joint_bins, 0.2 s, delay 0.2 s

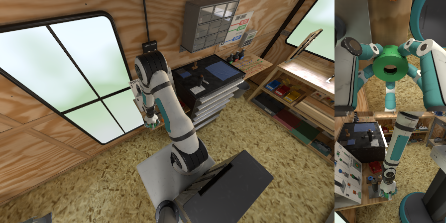R joints 2 45 121 0 15 -127, 473 -13 32, -1 0 -100, -57 82 1, 49, tips 0 -32 146, 30 -9 146, 19 26 146, -19 27 145, -30 -9 145. Torso joints 776. Camera 4 147 912, 48 -32 -82, -55 -83 0

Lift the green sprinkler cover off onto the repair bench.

128 130 127 128 127 128 54 128 128 128 128 128 128 128 128 128 128 128 128 128 128 128 128
